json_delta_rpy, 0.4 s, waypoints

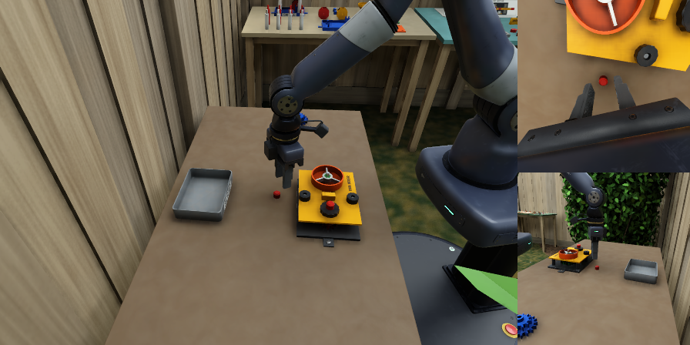R 528 -70 64, 0 0 -100, -21 98 0, 35. Base. Camera 671 557 617, -10 -76 -64, -99 14 -2

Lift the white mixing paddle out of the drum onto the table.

{"arm": {"position": {"x": -81.6, "y": 8.7, "z": 42.9}, "rotation": {"roll": 0.2, "pitch": 0.2, "yaw": 2.8}}, "base": {"forward": -0.1, "left": -0.1, "turn_left": 0.0}}
